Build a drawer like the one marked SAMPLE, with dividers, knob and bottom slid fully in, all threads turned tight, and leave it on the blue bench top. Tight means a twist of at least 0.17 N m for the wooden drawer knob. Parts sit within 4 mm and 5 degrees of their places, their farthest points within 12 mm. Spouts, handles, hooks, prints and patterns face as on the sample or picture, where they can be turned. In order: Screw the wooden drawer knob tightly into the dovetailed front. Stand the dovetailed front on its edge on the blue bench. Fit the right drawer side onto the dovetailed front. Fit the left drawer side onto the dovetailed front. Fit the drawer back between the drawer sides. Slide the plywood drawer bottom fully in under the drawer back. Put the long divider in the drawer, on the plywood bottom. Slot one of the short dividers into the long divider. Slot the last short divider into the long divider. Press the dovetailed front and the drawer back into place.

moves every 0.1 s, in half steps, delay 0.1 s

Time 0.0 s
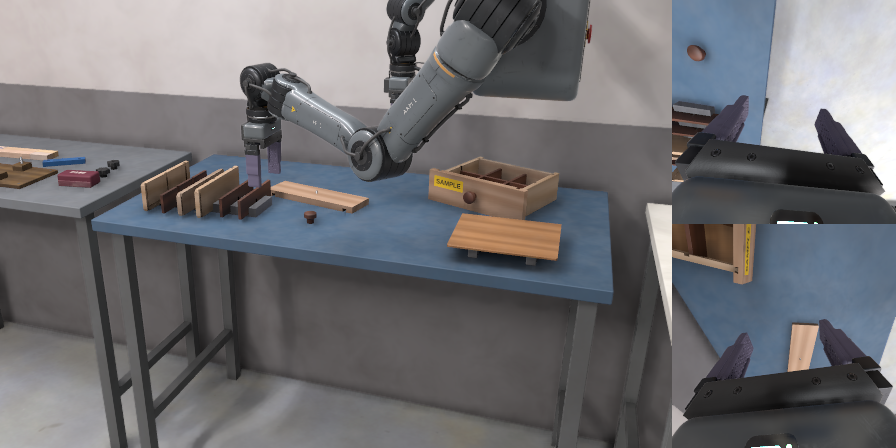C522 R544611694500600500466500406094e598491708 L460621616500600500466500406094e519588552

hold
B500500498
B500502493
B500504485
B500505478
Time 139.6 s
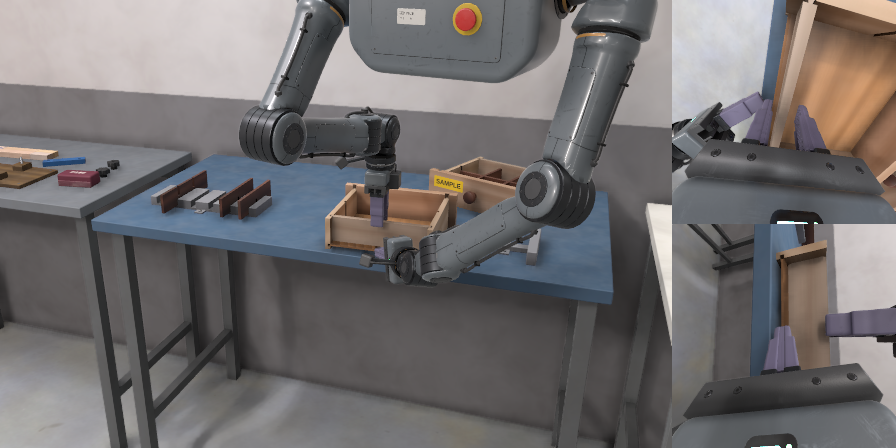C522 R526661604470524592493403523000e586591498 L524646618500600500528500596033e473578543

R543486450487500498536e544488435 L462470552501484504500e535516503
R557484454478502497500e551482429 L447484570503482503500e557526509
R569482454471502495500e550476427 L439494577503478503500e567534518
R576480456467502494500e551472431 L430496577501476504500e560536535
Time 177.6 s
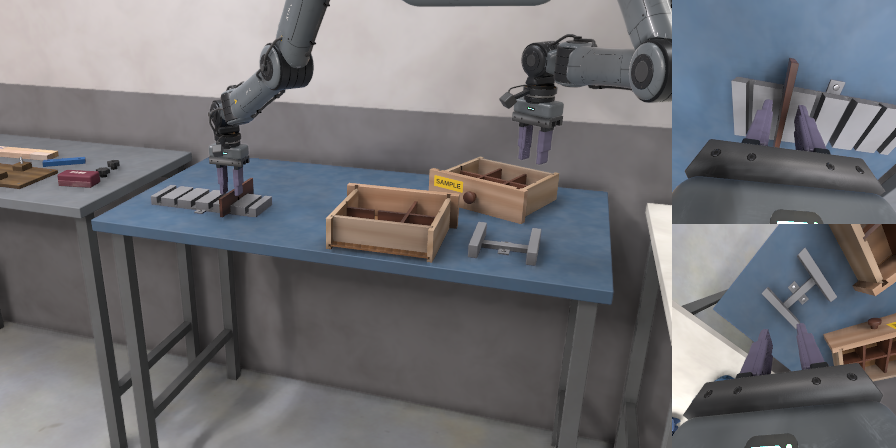C522 R608610610500600501438500578036e632548524 L430655685500600500406500534033e473558618

L500518500500498500500
L500508500
L500502500
hold
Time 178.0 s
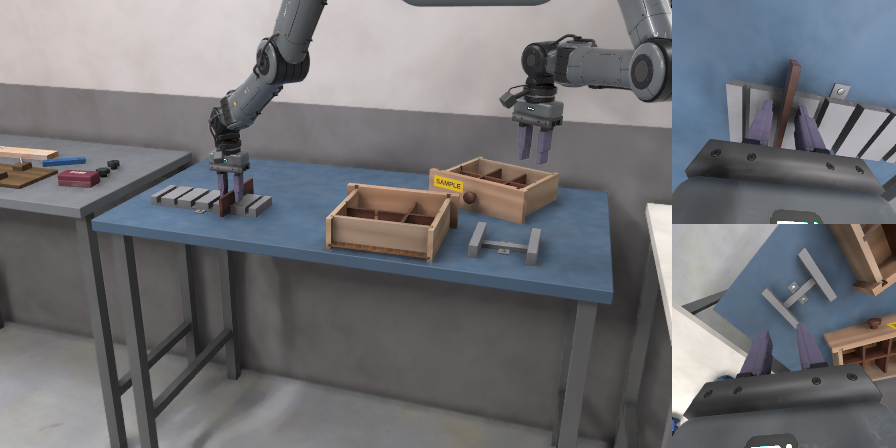C522 R608610610500600501438500578036e632548524 L430658685500600500406500534033e472556620

L500500500500500500467
hold
hold
hold
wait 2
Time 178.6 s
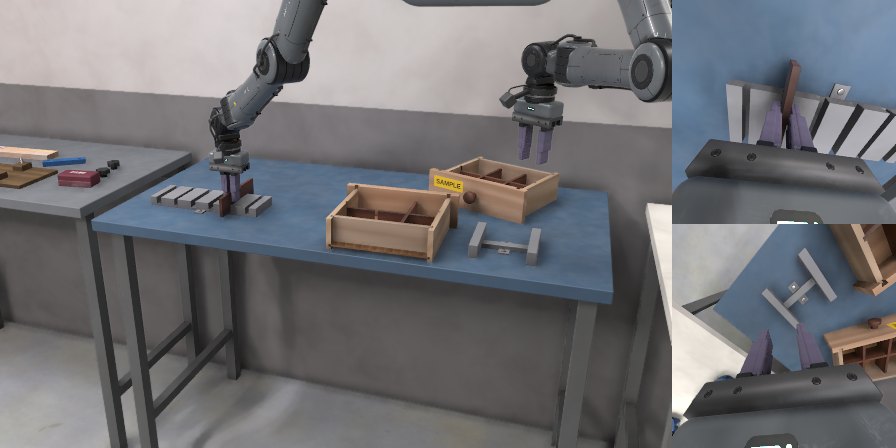C522 R608610610500600501438500578036e632548524 L430658685500600500406500533007e472556620

hold
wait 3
L500492500
L500480500
L500460500
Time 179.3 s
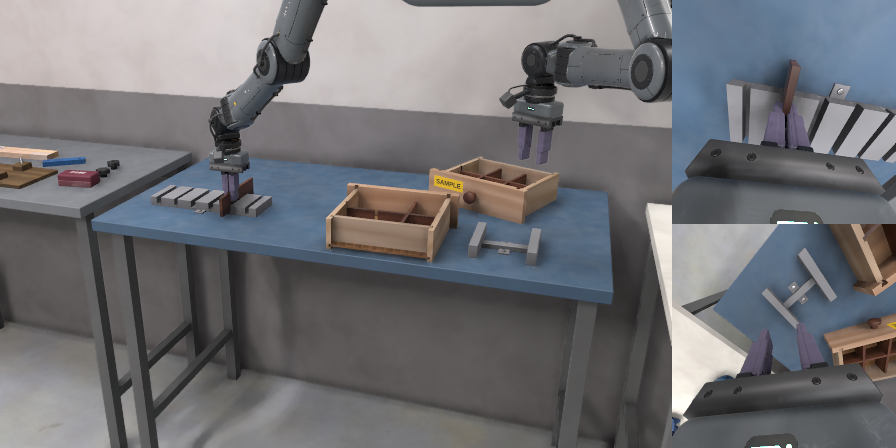C522 R608610610500600501438500578036e632548524 L430656685500600500406500534007e473557618

L501444497e525522473
L503434497e527520472
L513430494
L529440484
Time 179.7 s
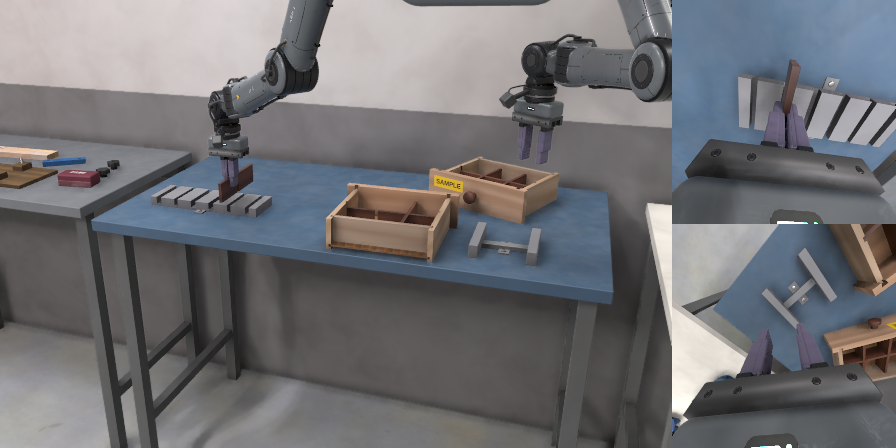C522 R608610610500600501438500578036e632547524 L431643685500600501406500534007e479562611

L546456475
L569472465
L581484457
L590492452
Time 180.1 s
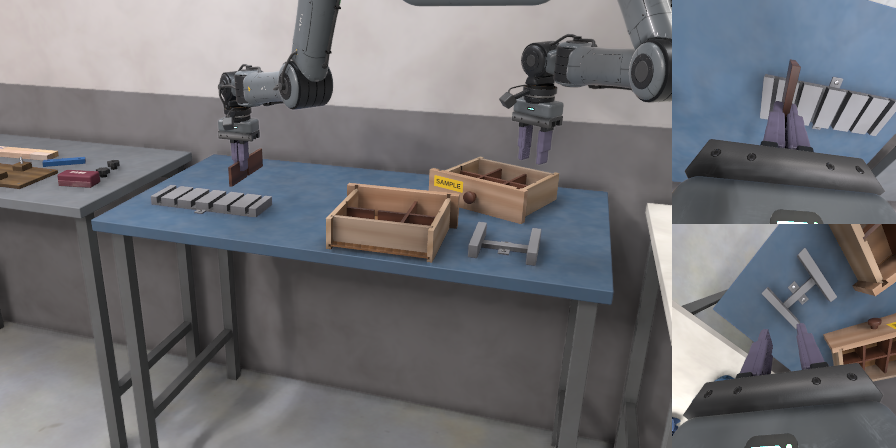C522 R608610610500600501438500578036e632548524 L443634679500600501406499534007e488568598

L590492452
L590494452
L590494452498500501500
L590496452
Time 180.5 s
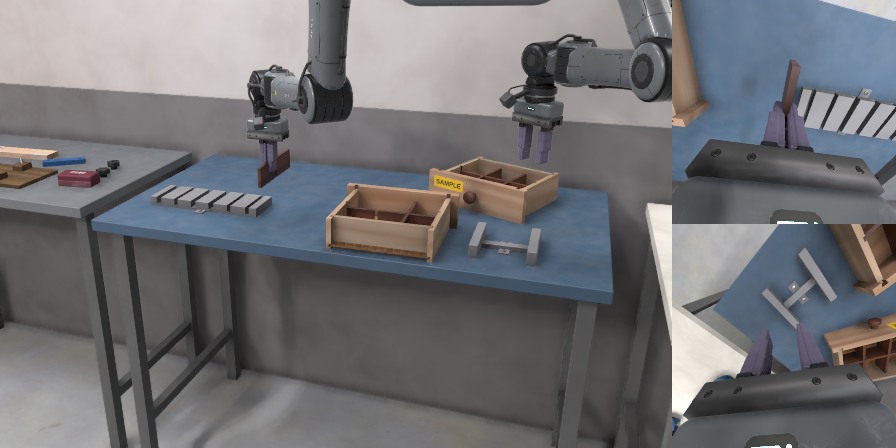C522 R608610610500600500438500578036e632548524 L463633668499600500406499533007e496570581

L588498453
L589498450
L589500450
L588502453
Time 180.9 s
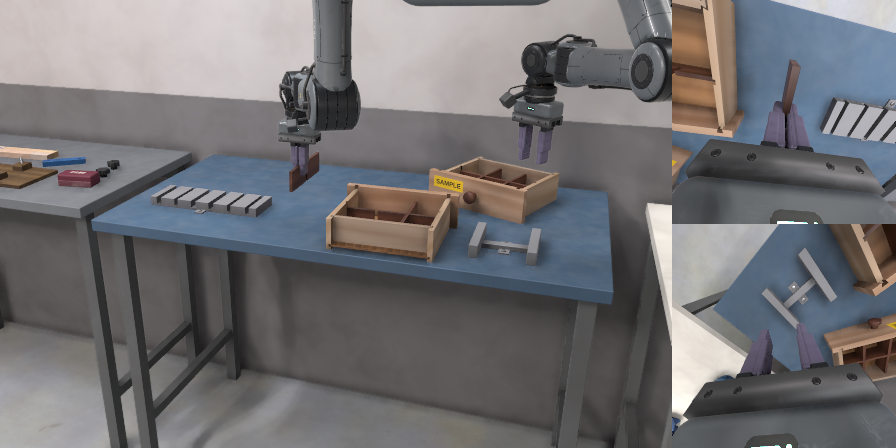C522 R608610610500600500438500578036e632547524 L483632656499600500406499533007e498569566

L588502453499500498500
L589502450
L587504451
L583506452
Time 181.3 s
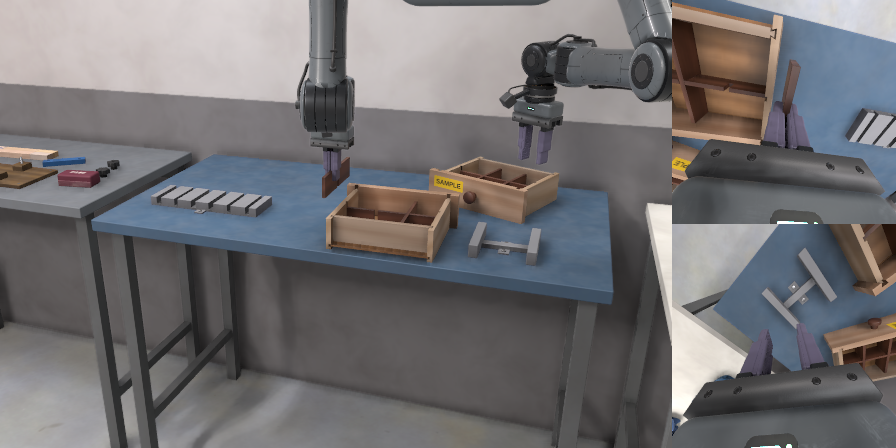C522 R608610610500600500438500578036e632547524 L503632645499600500406499534007e493567556

L578508456
L564512465
L548514474
L527512485
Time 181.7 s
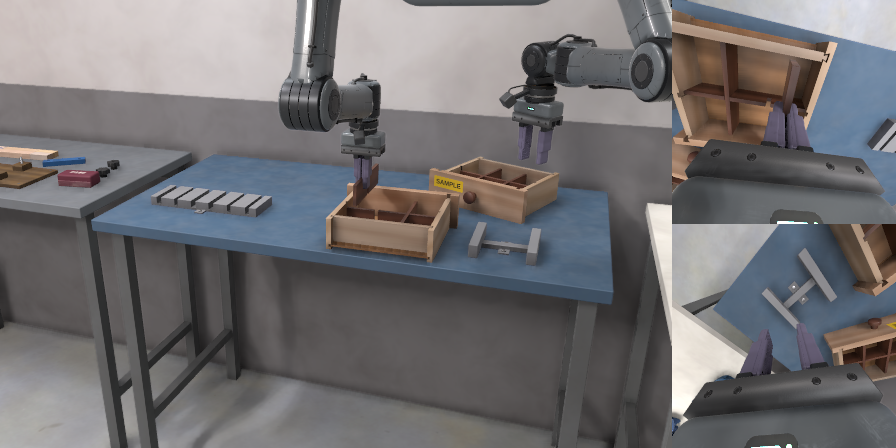C522 R608610610500600501438500578036e632547524 L519635636499600500406499533007e487566554

L511508494
hold
hold
L500500500
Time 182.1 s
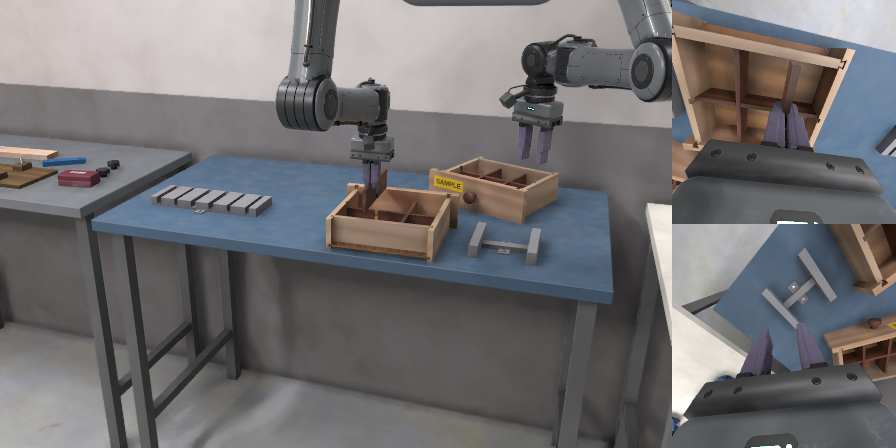C522 R608610610500600501438500578036e632547524 L521636635500600500406500534007e487566554

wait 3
L498502501502498499500
L499506503
L501512502502498499500
L503514503
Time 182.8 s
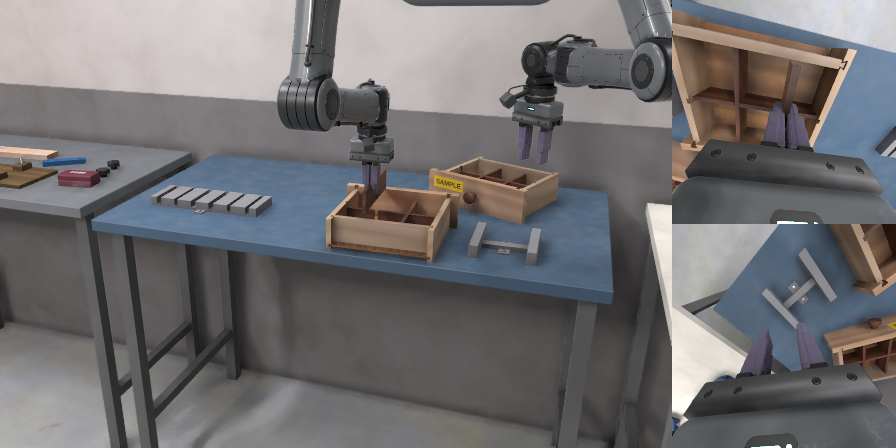C522 R608610610500600501438500578036e632547524 L521638635500600501405500532007e488566553

L503516501
L501516504
L501518504
L501518502
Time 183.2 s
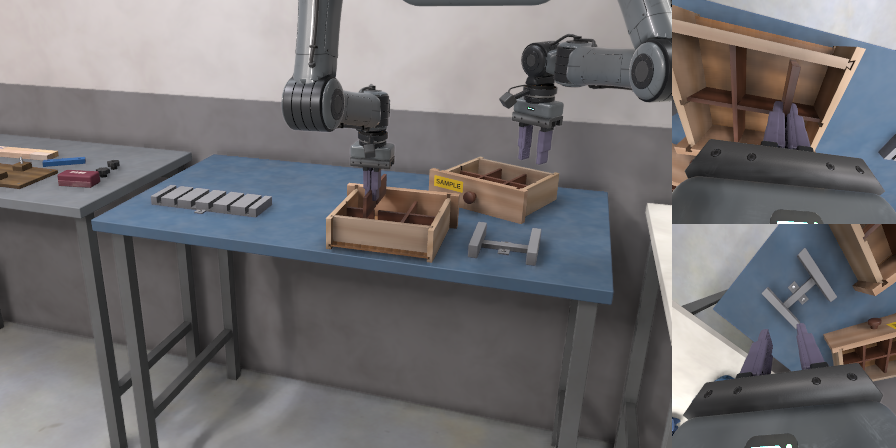C522 R608610610500600501438500578036e632547524 L522641636500600501405500532007e490566554

L501516502
L501514502
L499512498
L499508496
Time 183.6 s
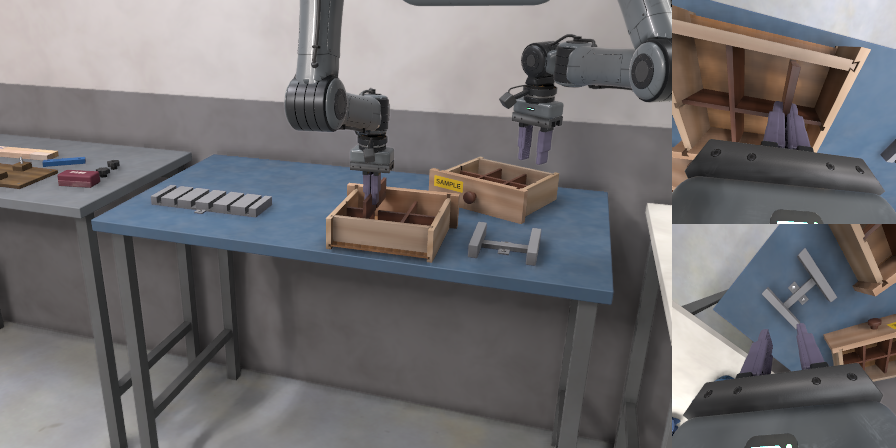C522 R608610610500600501438500578036e632547524 L521643635500600501405500532007e491566553

L498506492
L498508492
L498510492499500504500
L500514494499500511500
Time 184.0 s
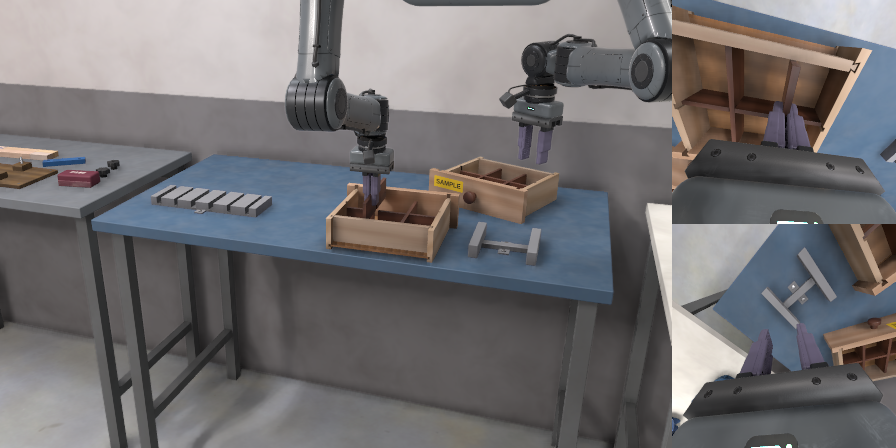C522 R608610610500600501438500578036e632547524 L521643635500600503405499532007e489565553

L503518497503500522500e434510563
L503522497505500530500e419508602
L503522497507500534500
L499522498508500531500
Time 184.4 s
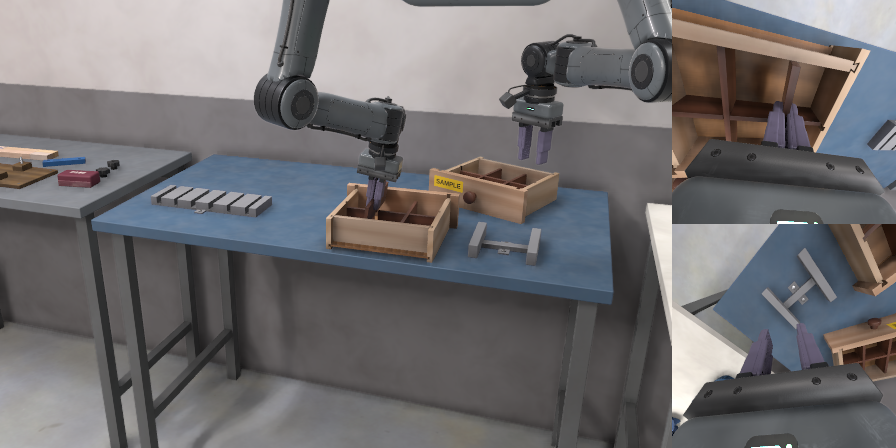C522 R608610610500600501438499578036e632547524 L522646635479597509407478531007e473567574

L495520497505500523500
L495518497500500515500
L499516498
L503512495
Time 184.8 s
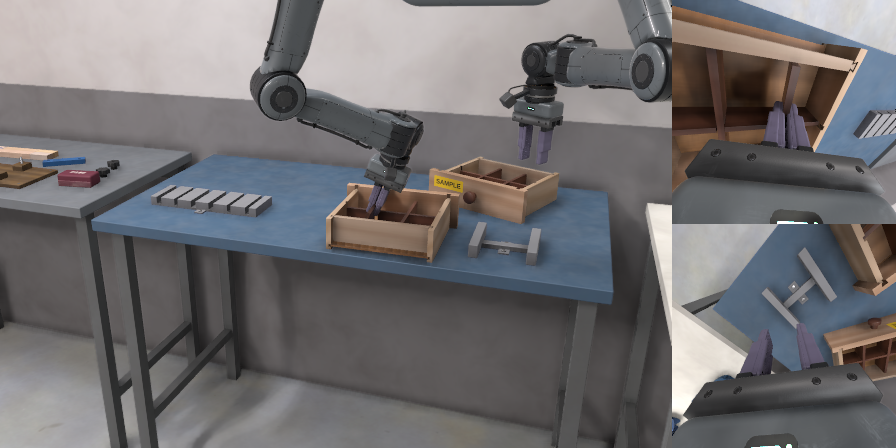C522 R608610610500600501438500578036e632548524 L522649635468594513411466530007e472566586

L504510494497500499500
L508510493496502495500
L511510494493502483500
L511510496489502472500
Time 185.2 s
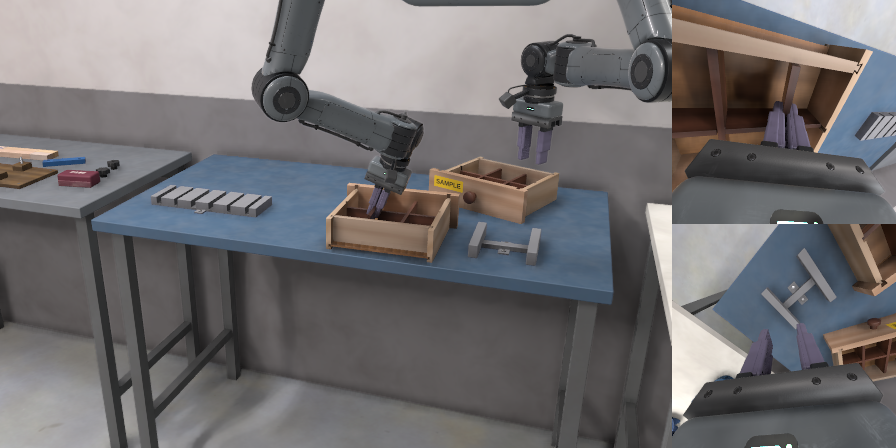C522 R607610610500600501438499578036e632548524 L523650635473596511409471530007e474567580

L503512497486502469500
L494514496486502469500
L492524494488500475500
L492532494488498483500
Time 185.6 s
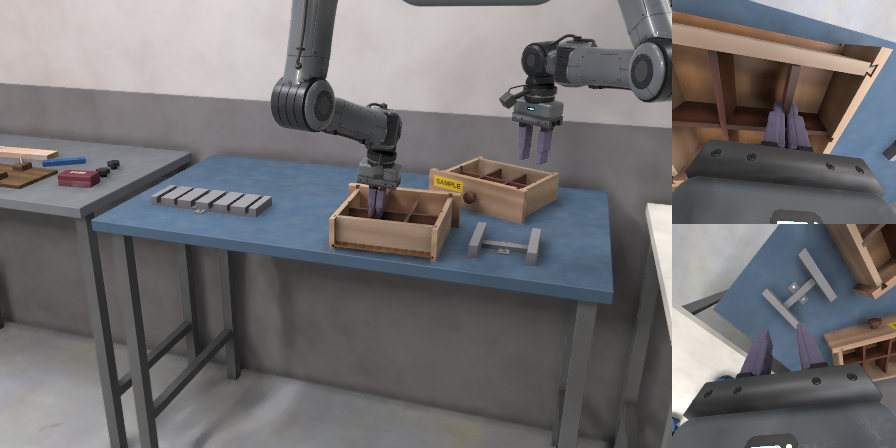C522 R608610610500600500438500579036e632548524 L523652635497600505406496533007e490567556

L492528494491498492500
L494522494
L492516494
hold
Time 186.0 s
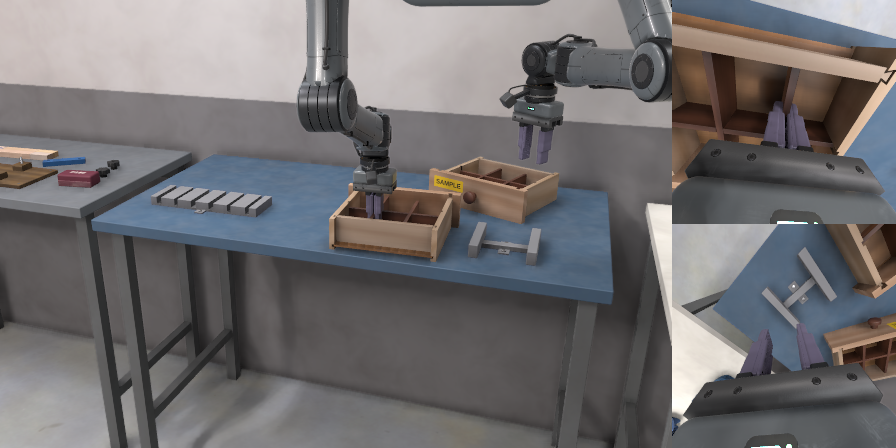C522 R608610610500600501438500578036e632548524 L523656635502600502406501533007e496567555

hold
hold
L494506494
hold
L494512494
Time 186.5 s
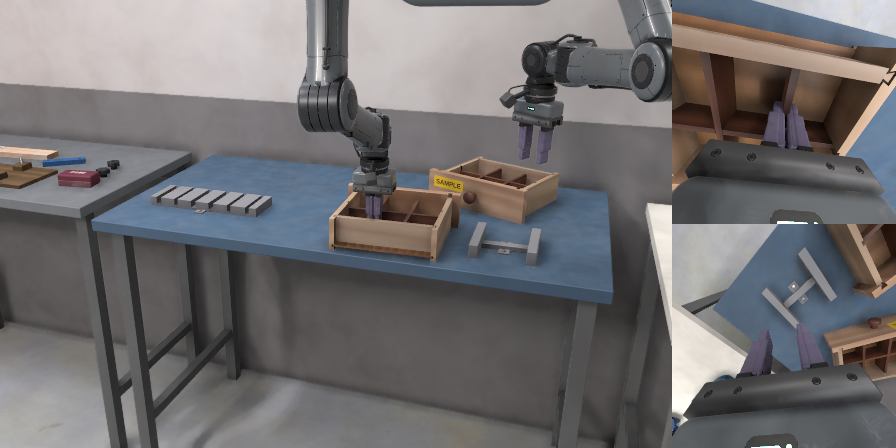C522 R608610610500600501438500578036e632548524 L523656635502600502405501533007e496567555

L494518494
L494518494
hold
L494512494
L494508494
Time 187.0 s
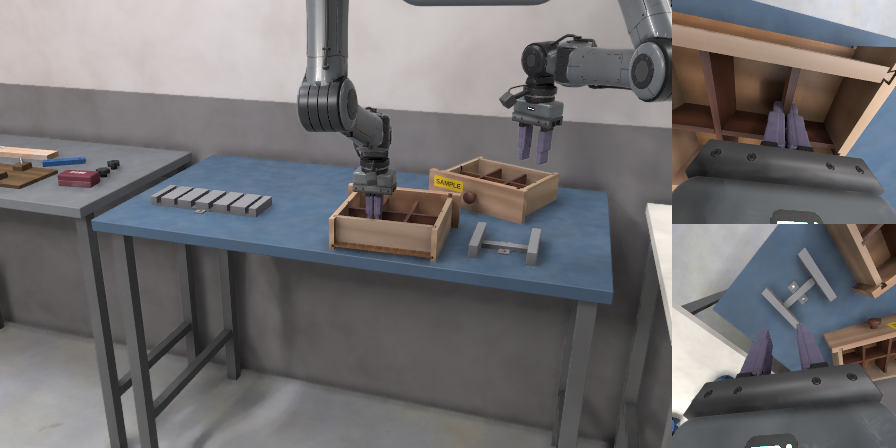C522 R608610610500600501438500578036e632548524 L523656635501600501405501533007e496567555

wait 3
L494506494
L494504494
L494512494
L494522496
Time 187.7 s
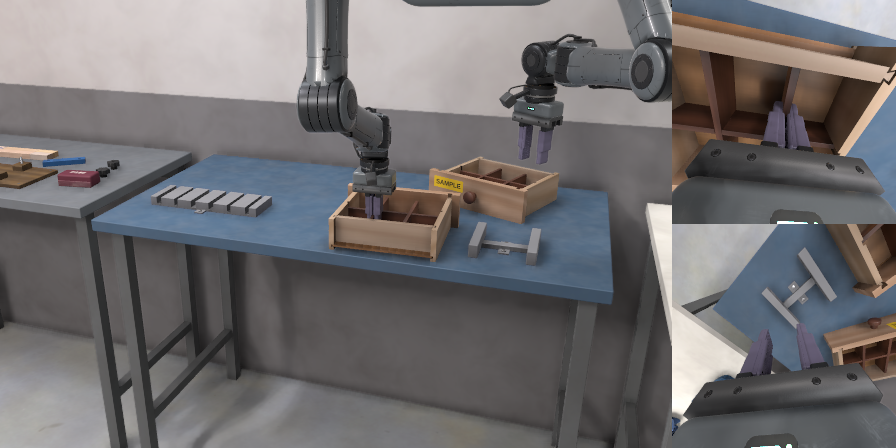C522 R608610610500600501438500578036e632547524 L523656635501600501405501532007e496567555

hold
hold
L496514493
L496506493
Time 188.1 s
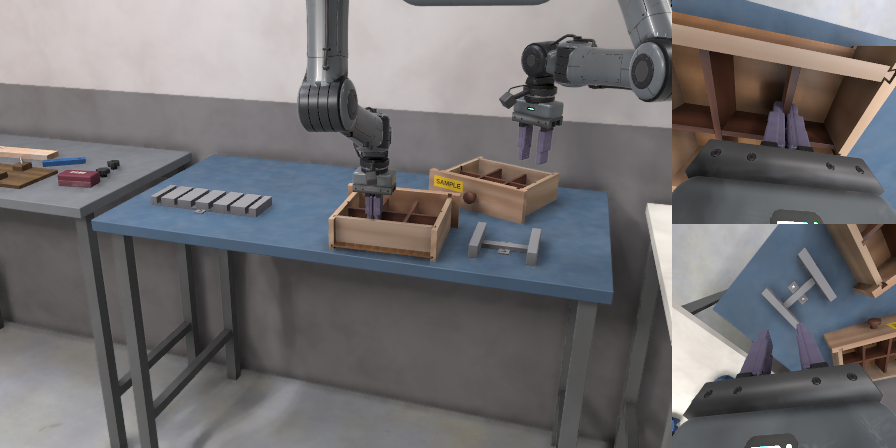C522 R608610610500600501438500578036e632548524 L523656635501600500405501533007e496567556

hold
L496504495
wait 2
L497504497503500501519
hold
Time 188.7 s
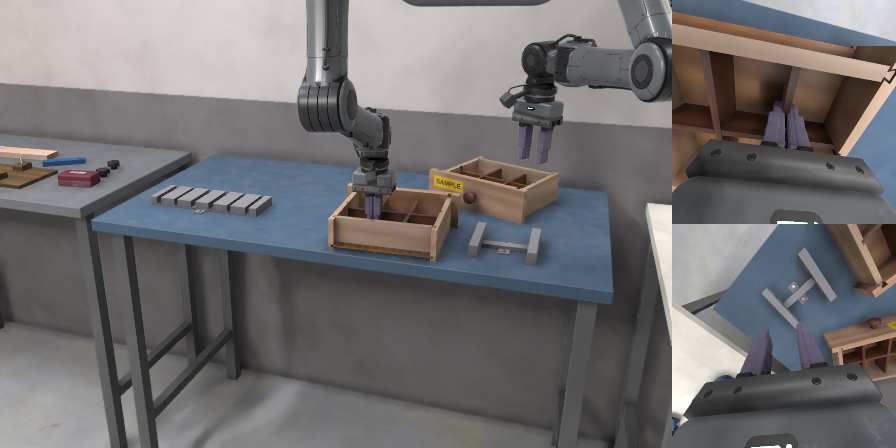C522 R608610610500600501438500578036e632548524 L523656635501600500405501532007e495567556

hold
hold
hold
L500500500500500500500
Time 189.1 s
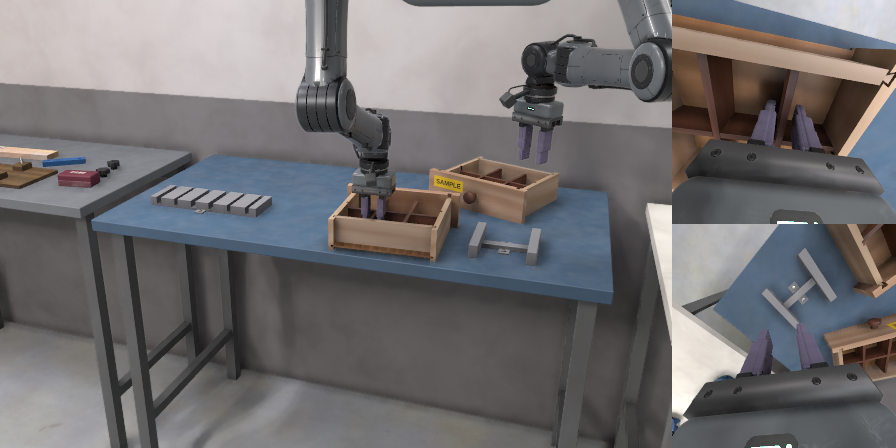C522 R608610610500600501438500578036e632548524 L523657634500600501405500532026e495567555

R495502504500498500500 L500496500
R489504512500494500500 L500486500
R478506524502486499500 L500472500500504500500
R463508535501478497500 L500456500500508500500
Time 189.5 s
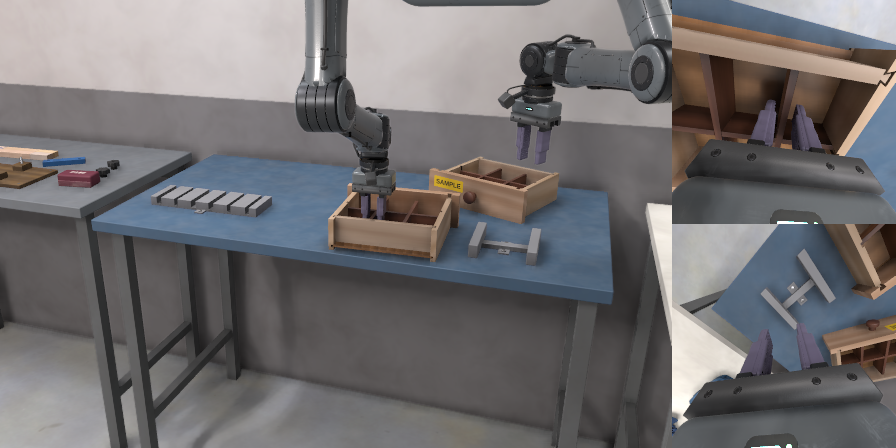C522 R606611612500600501435499576036e633550528 L523655634500600501405500533026e494567555

R454512546501472497500 L499452498500512500507
R448516553501468497500 L500456494500518500500
R446516553501464497500 L503470489500524500500
R449516550501464497500 L504486486500530500500
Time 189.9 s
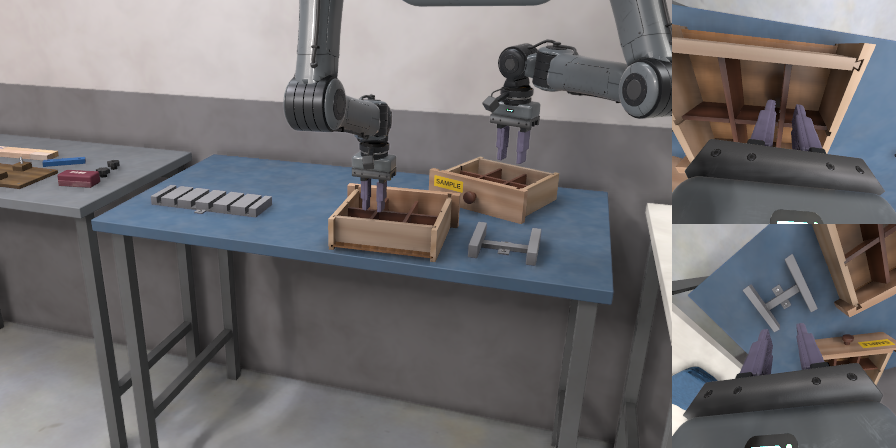C522 R595614622502600502420501559036e634561544 L523645633500600501410500544033e488565552

R450516546502464499500 L502496487500534500500
R453516543500462500500 L503500484500536500500
R456516539499462498500 L505500484500538500500
R455516538499464498500 L505500484500536500500
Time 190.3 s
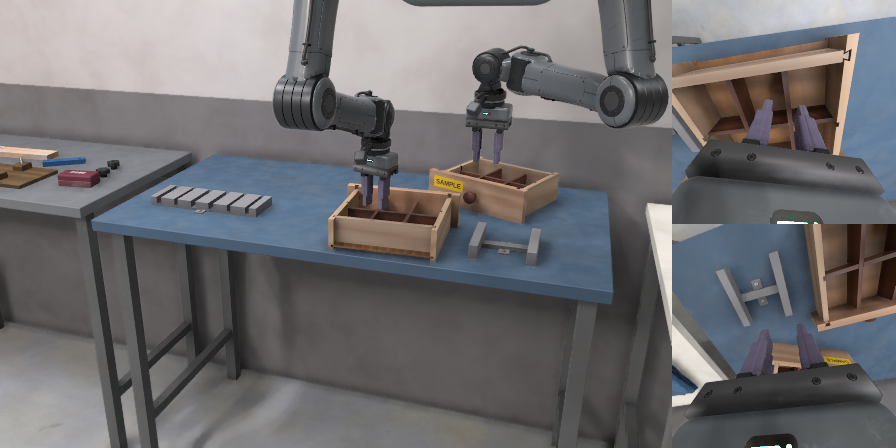C522 R585617633503600503406501534036e629567558 L523644630500600501425500566033e484564551

R459516536500464500500 L505500484500536500500
R459516534500462500500 L503500484500536500500
R460516532499462498500 L503502484500536500500
R462516533499464498500 L503502484500536500500
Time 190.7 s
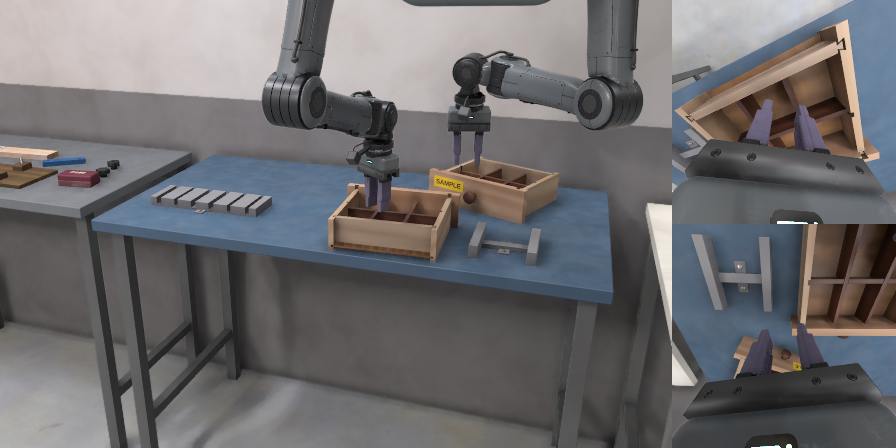C522 R575621641503600504400503505036e624570569 L524643626500600501446499584033e480563551

R462516531500464500500 L503500484500536500500
R463516529500464500500 L503500484500536500500
R464516526497464499500 L505500484500536500500
R465516528497464499500 L505500484500536500500
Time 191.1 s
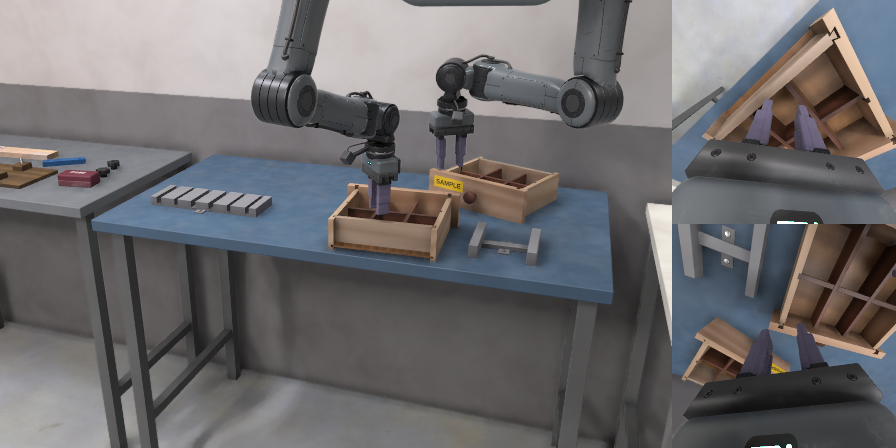C522 R567625647503600504403504477036e620570579 L525644623500600501472499596033e475562551

R465516528500464500500 L504500486500536500500
R466516526500462500500 L503500484498536501500
R468516523498462501500 L505500484498536501500
R468516523498464501500 L505500484500536500500
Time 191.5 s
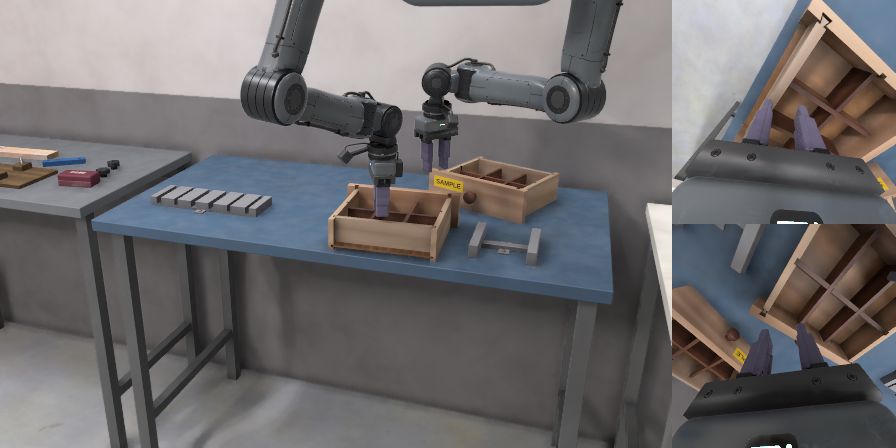C522 R559628653502600504414504450036e616570590 L526644619500600500500500600033e471561553

R468516523500464500500 L503500484500534500500
R469516522499464498500 L502500487500530500500
R469516522497464499500 L503500491500524500500
R468516523498464501500e482484556 L502500493500516500500
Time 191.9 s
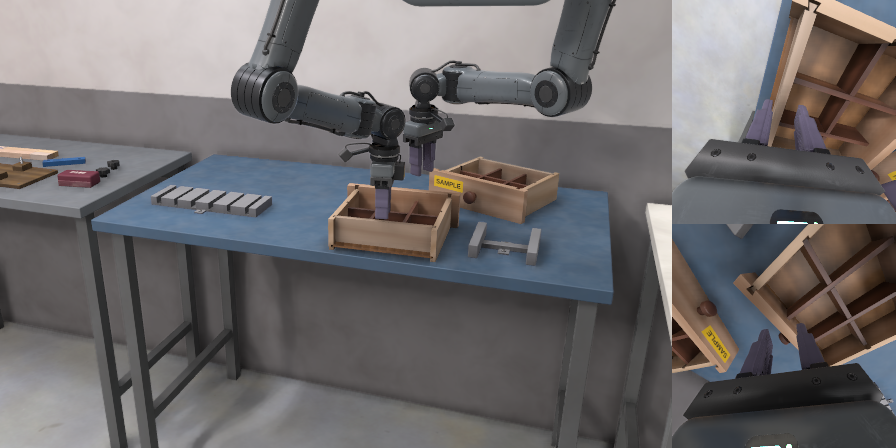C522 R552632659502600503431504428036e612568601 L527644616500600501525499597033e467561555

R469516521498464501500e487482559 L501500496499508498500
R473518519498464501500 Le507500489
R476520516498466501500 L502500499500500500500
R483522512500470500500
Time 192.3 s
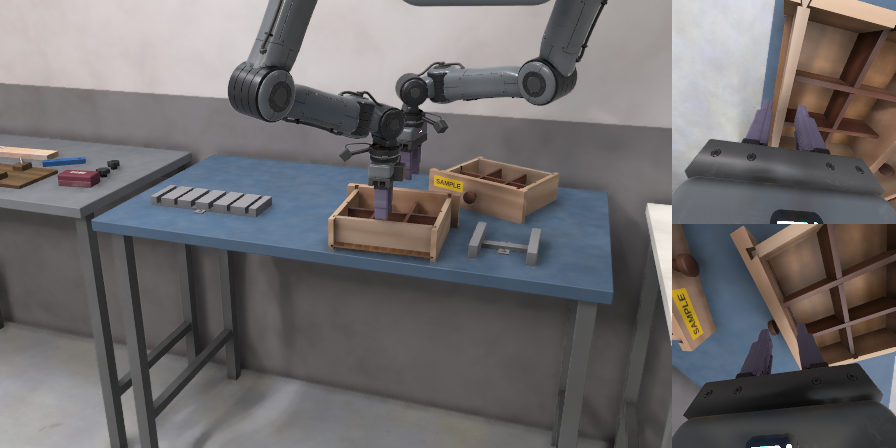C522 R546636663501600502454503411036e610564613 L527644615501600500530499595033e467561554

R488520508500476500500
R495516504500484500500
R498510501
R502506499500498500500
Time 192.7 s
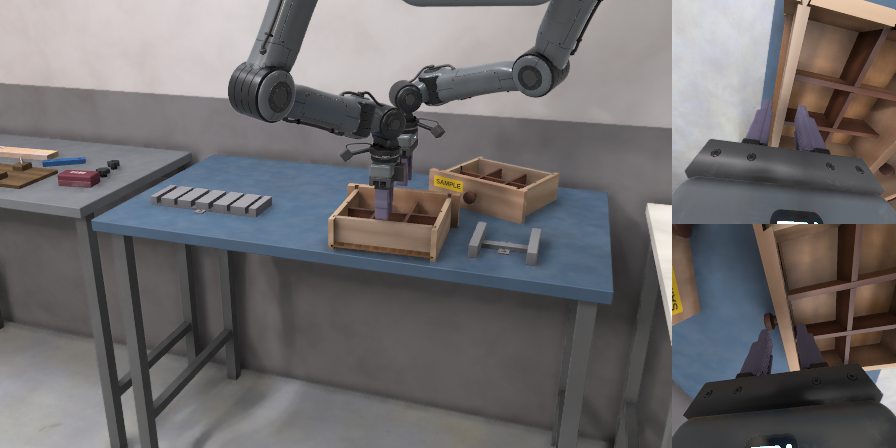C522 R543640665501600503469503405036e609562617 L527643615500600501530499595033e467561555

hold
hold
R498506501 L500508500
R497514499 L500520500
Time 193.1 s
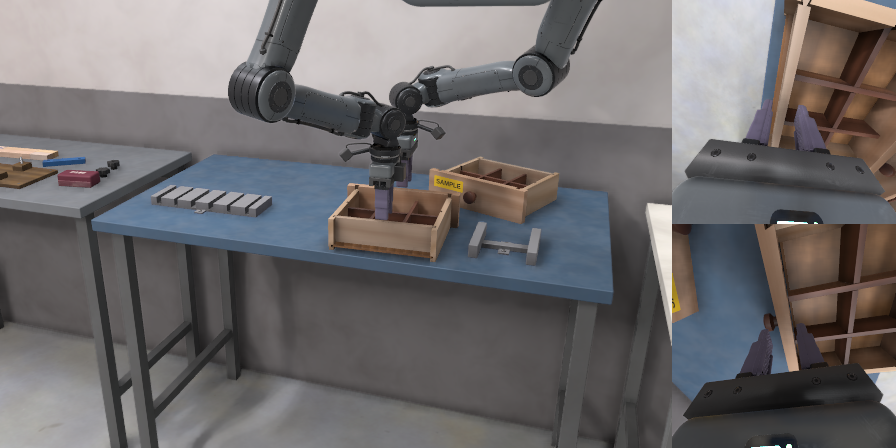C522 R543641665501600503469503405036e609561618 L527644615500600501530499595033e466561555

R497526499499500503500 L498532501
R499534498 L498538501498500501500
R500528500 L500534500
R499518498 L500522500
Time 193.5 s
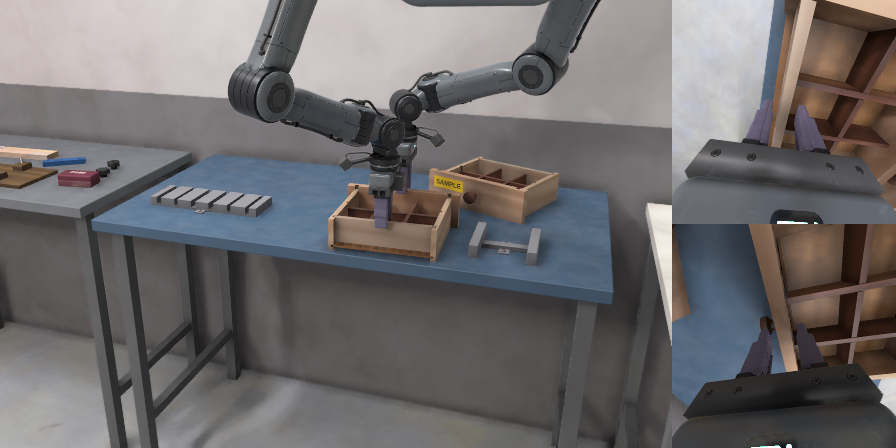C522 R543647664500600502469502405036e609561619 L527651615500600500530500595033e467562558

R497508499 L498510501
hold
hold
R500500500500500500464 L499500498500500500467
hold
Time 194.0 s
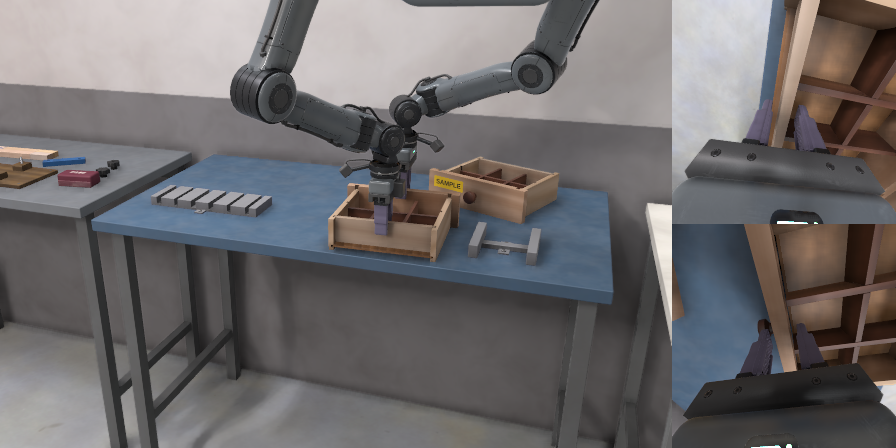C522 R543649664500600502469502405036e609560620 L527653615500600500531500595033e467562559

hold
hold
hold
hold
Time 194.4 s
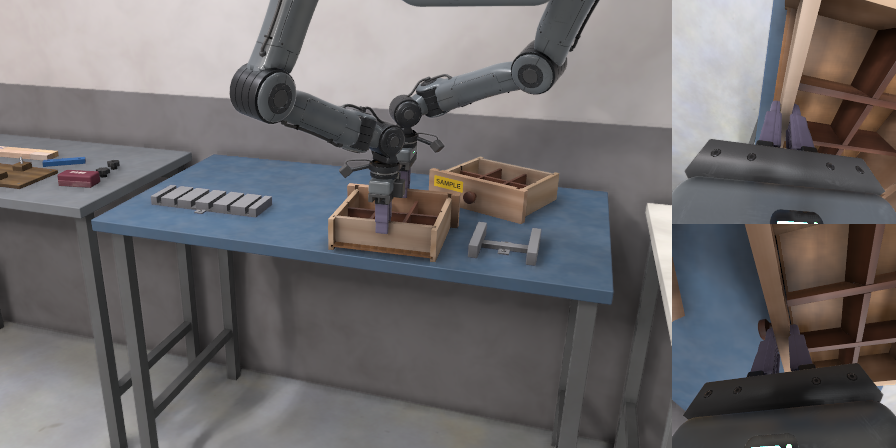C522 R543649664500600502469502405018e609560619 L527653615500600500531500595012e467562559

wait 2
L500506500
L500510500
R499502504 L499514496
R501502508 L498516492
R502502512 L496516489
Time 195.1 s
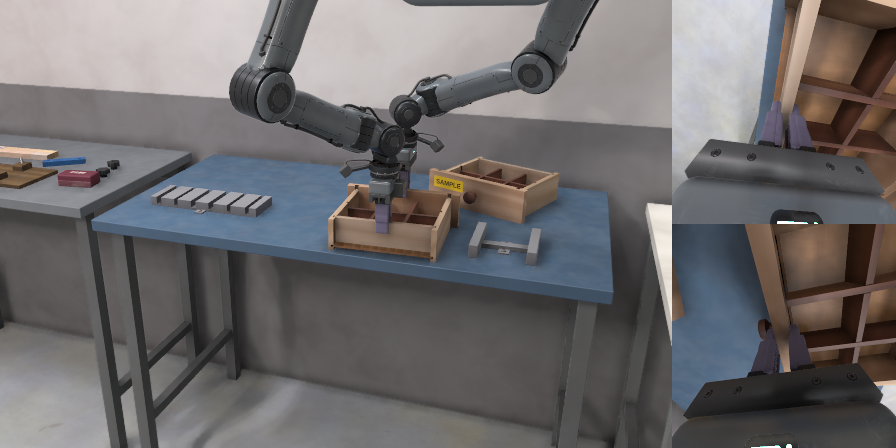C522 R543649664500600502469502405018e609560620 L527653615500600501531499595011e466562559

R503502516499500503500 L495518485
R504502518 L494518483
R506502517 L494518481
hold
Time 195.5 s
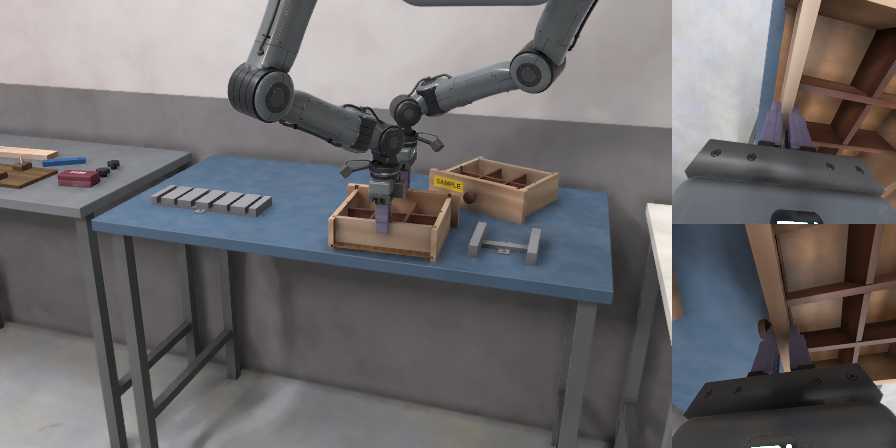C522 R543649665500600500469500405018e608560620 L527653615501600501531499595011e466561559

R505502515 L494516483
R503500510 L496512487
R502500506501500502500 L497508490
R501500502 L498506494
R500500500 L499504496
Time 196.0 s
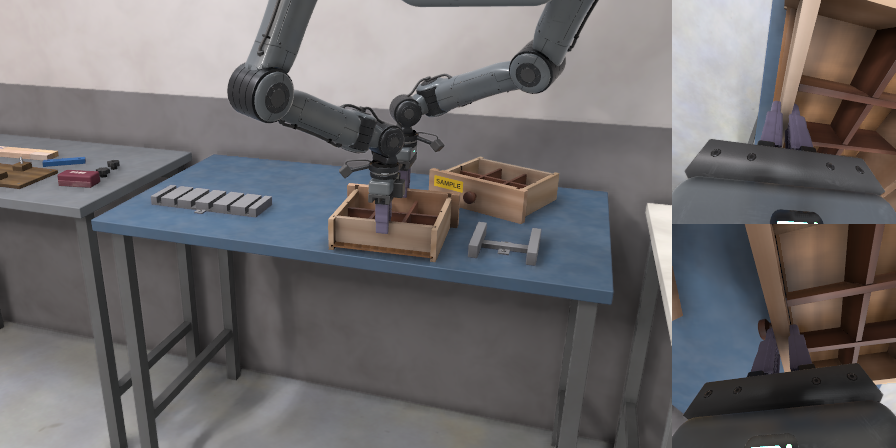C522 R543649665500600500470500405018e608560620 L527653615500600501531499595011e466562559

L499502496
hold
hold
R500500500498502501518 L499502498498500501522
hold
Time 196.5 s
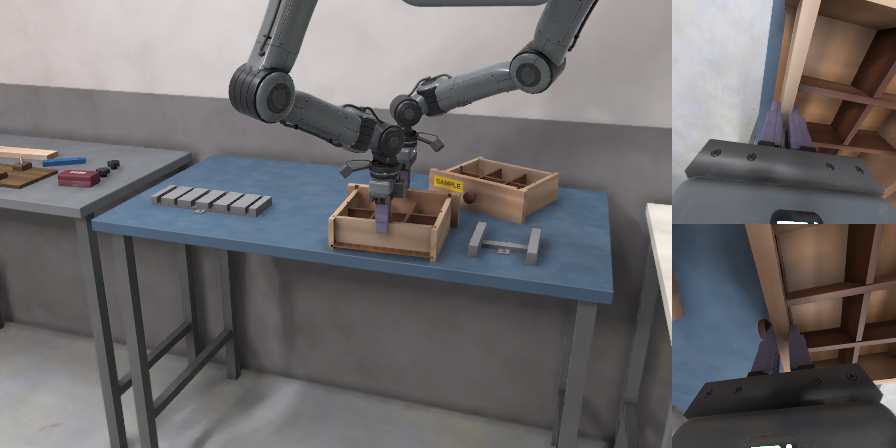C522 R543649665500600500469500405018e608560620 L527653615500600500531500595011e466562559

hold
hold
L499502498
hold
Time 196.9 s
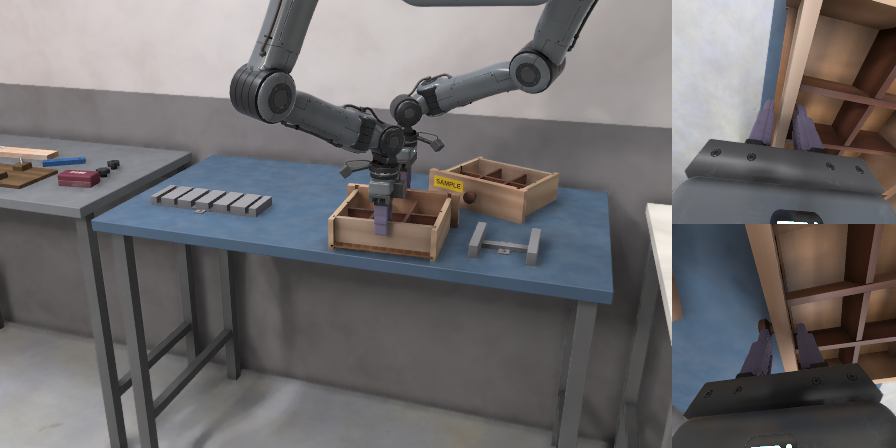C522 R543649665499600500469499405036e608560620 L527653615500600499531501595033e467562559

hold
hold
R500496500 L500496500
R500486500 L500488500
R500472500 L500472500
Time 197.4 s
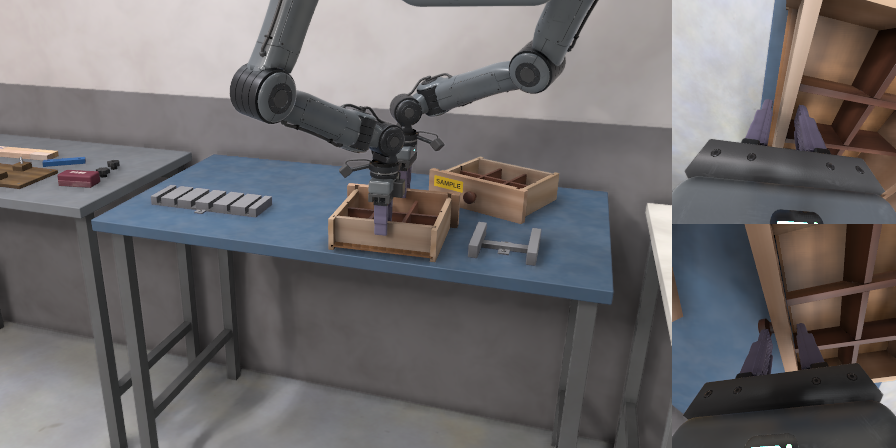C522 R543647665499600499469499405036e608560620 L527652615500600499530501595033e467562558

R500456500 L500454500
R499442498500500500514 L500442500500500500517
R499434498 L500434500
R500442500 L500440500
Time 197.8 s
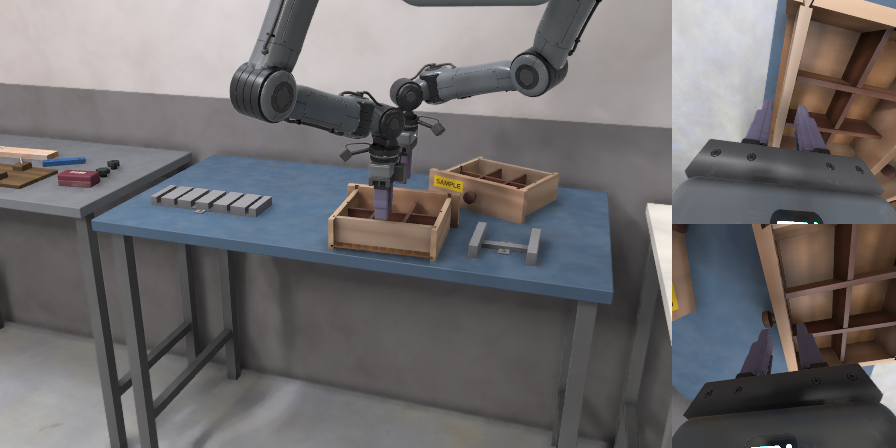C522 R543635664499600500469499405036e607562615 L527639615500600499531500595036e468560552

R501458502 L500458500
R501476502 L498478501
L501492502
hold
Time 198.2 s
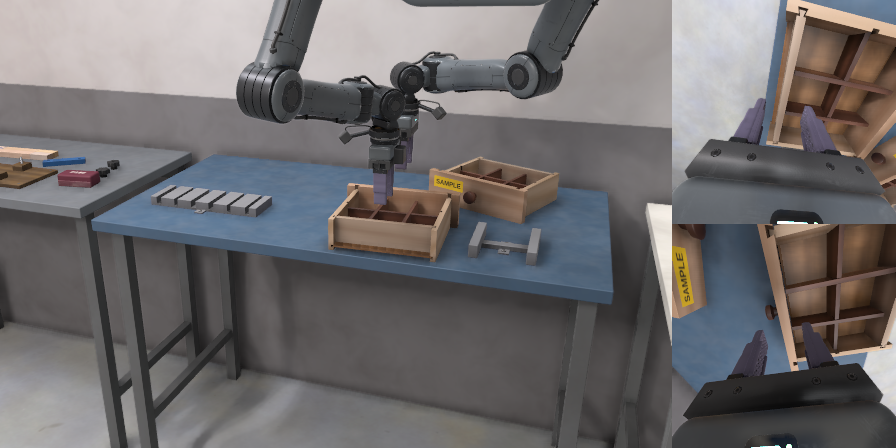C522 R543629665499600500469499405050e604563612 L527633615500600499531501595050e471560548

R502500499
hold
hold
hold
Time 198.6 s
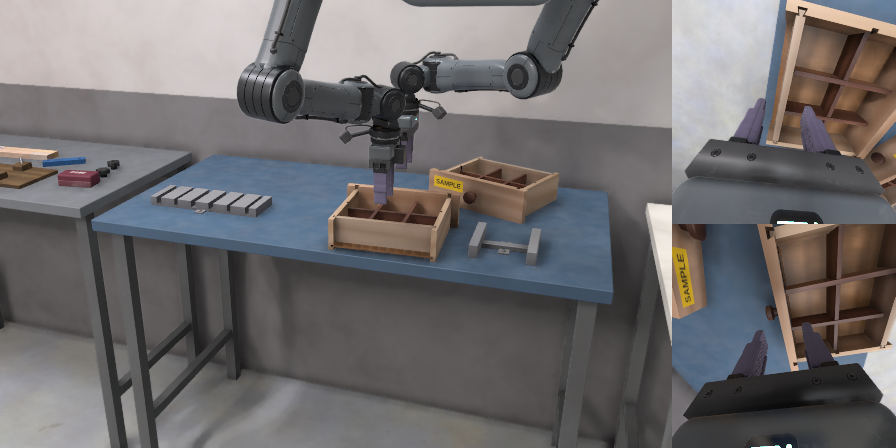C522 R543629665499600500469499405050e604563612 L527633615500600499531501595050e471560548

hold
hold
hold
hold
